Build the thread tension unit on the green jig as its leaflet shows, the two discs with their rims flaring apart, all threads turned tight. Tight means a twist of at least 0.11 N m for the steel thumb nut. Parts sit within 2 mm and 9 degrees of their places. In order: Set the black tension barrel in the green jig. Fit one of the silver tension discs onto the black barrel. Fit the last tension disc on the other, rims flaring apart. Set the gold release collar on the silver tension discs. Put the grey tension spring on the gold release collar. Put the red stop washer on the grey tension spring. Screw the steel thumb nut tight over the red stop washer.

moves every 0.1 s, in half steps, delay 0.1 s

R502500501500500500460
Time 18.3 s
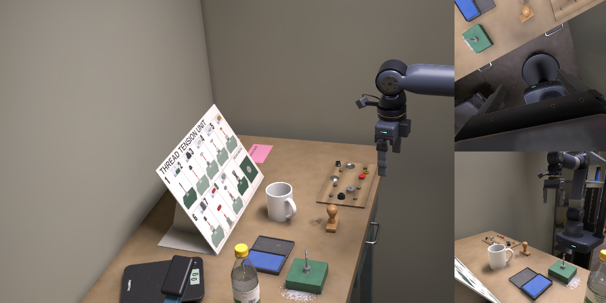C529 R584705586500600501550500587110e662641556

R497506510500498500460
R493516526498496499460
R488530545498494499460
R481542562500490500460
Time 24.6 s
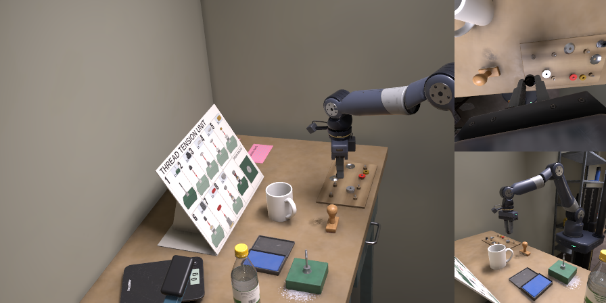C529 R561746645500600500517500599021e620659592

R458482402
R457494399
R456498398
R456498401
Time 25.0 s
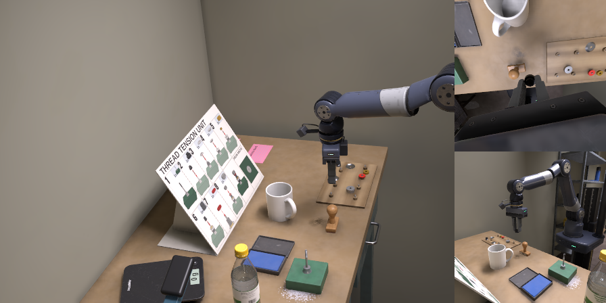C529 R552740625500600500517500599021e619655582

R457498399
R456500397
R457500399
R458500402
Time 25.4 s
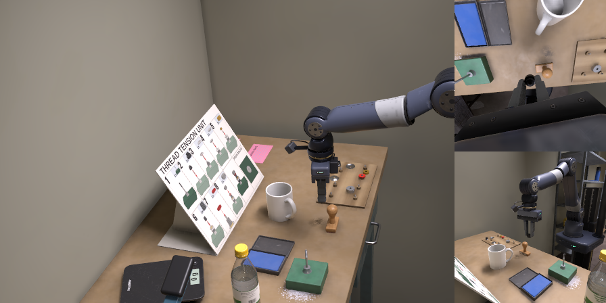C529 R541740603500600500517500599021e616655573

R456498401
R456498398
R457500399
R459500405
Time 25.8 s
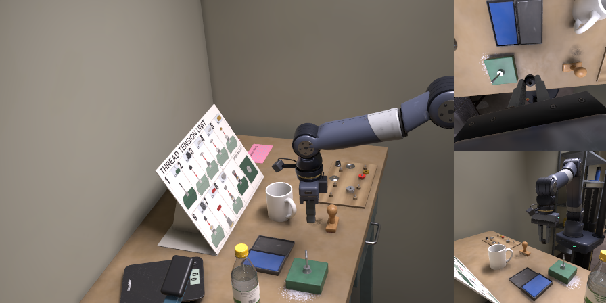C529 R531740581500600500517500598021e610657565

R465502419
R475504440
R486506461
R492506480
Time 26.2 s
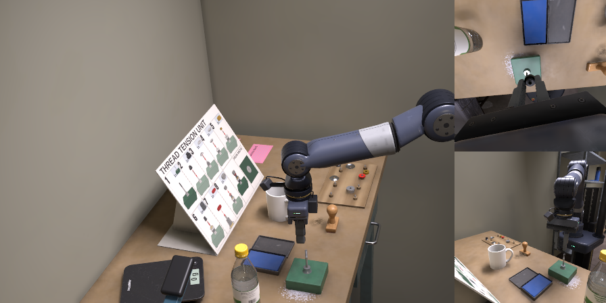C529 R523741563500600500517500599021e604661559

R499504493
hold
R502498501
hold
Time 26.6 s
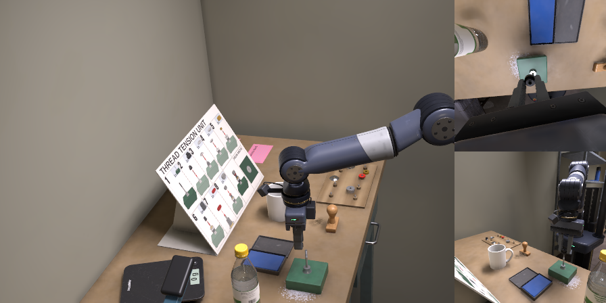C529 R522742560500600500517500599021e603662557

hold
R504498502
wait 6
R504498502
hold
hold
hold
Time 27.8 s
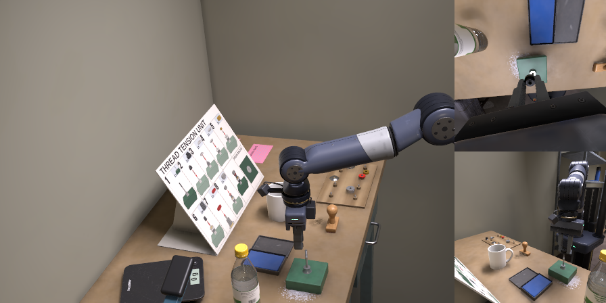C529 R522742560500600500517500599021e603662557

R504500502
R508500502
R510500503
R511500501
R511502501
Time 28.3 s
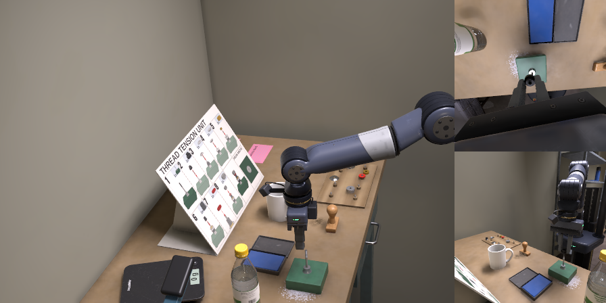C529 R523742560500600500517500599021e604661558

R511502501
R513502502
R513502502
R511504501
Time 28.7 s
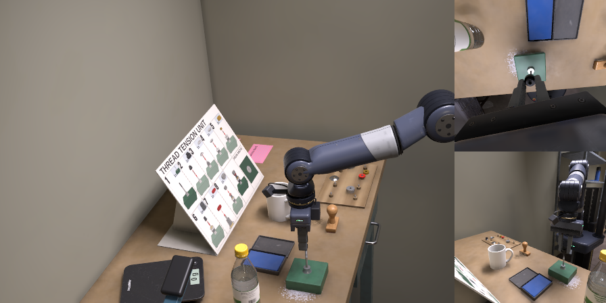C529 R525743560500600500517500599021e605660558

R511506501
R508506502
R506508501
hold
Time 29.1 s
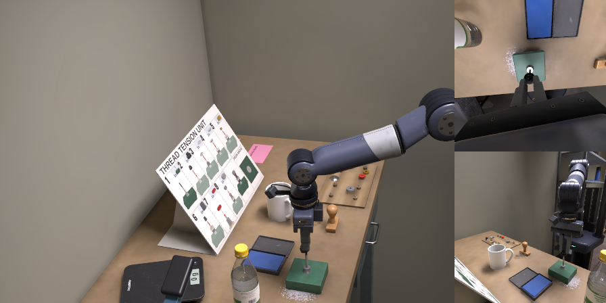C529 R526744560500600500517500599015e606659558

hold
R501500503
R502498501
hold
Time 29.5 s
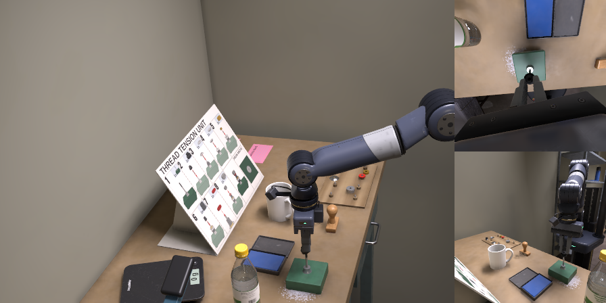C529 R526745560500600499517501599014e606659558

hold
hold
R504498502500500500497
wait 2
R504498500
R507498499
hold
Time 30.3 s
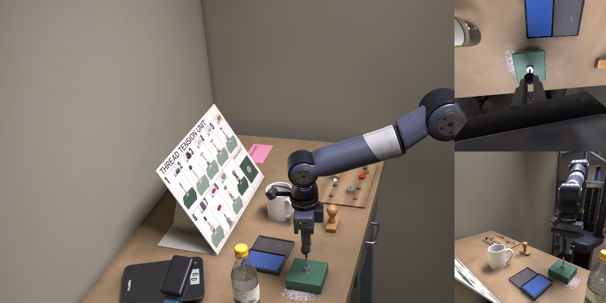C529 R526745560500600500517500599014e606659558

R506500501
hold
hold
hold
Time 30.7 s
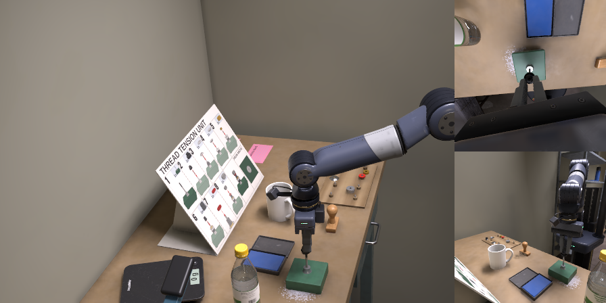C529 R527745560500600500517500599014e606659557

hold
R506500501
R509500500
hold
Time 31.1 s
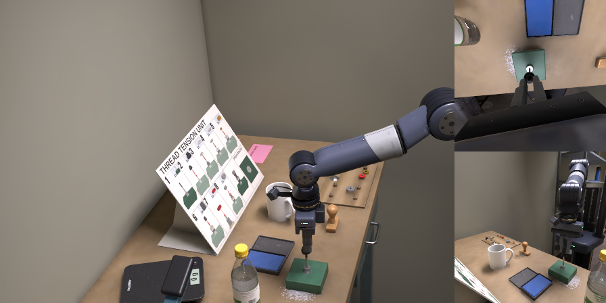C529 R527746560500600500517501599014e606659557

R504500502
R502502501
R502504501
R502506501
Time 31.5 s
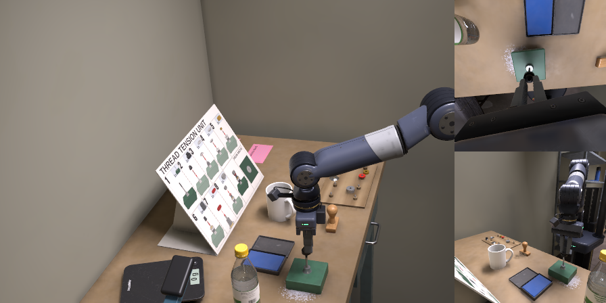C529 R528746560500600500517500599014e607659557

R502506501
R502506501
R502508501
R502508501
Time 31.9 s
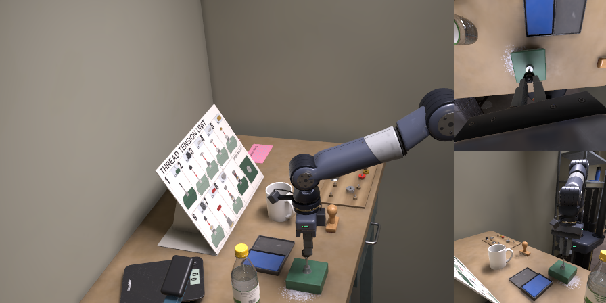C529 R527748560500600500517500599014e606659557

R502508501
R502508501
R502510501
R504510502
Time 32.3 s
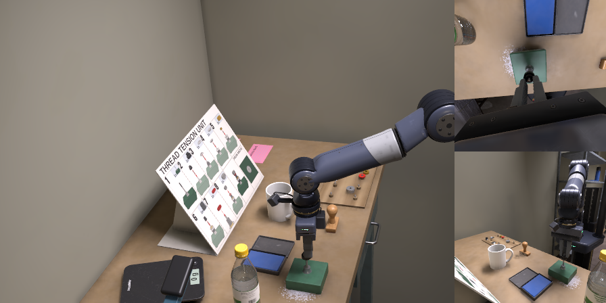C529 R527750560500600500517500599014e605660557

R504508502
R502508501
R502508501
R502508501
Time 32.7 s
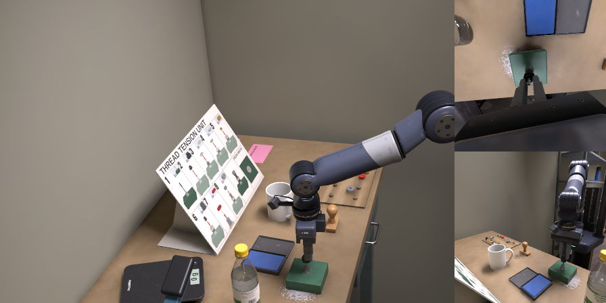C529 R527753560500600500517500599014e604660557

R504508502
R504510502
R502510501
R502510501
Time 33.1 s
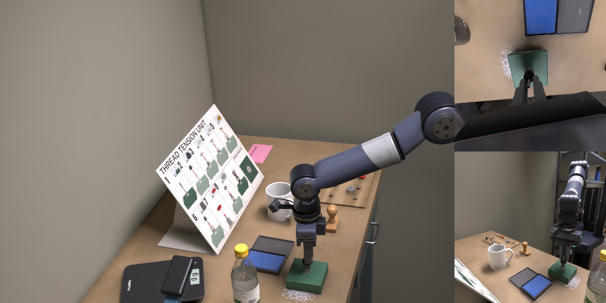C529 R527755560500600500517500599014e604661558

R503508499
R502508501
R502506501
R504506502
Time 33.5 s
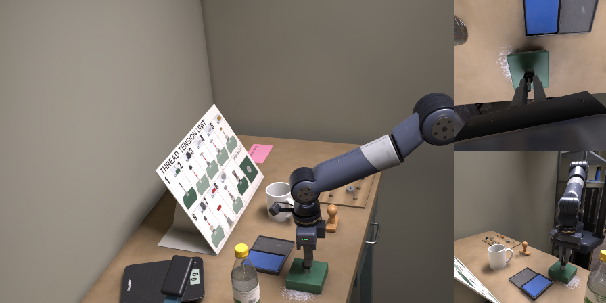C529 R527757560500600500517500599014e603662557

hold
R502502501
R502502501
hold
hold
R502498501
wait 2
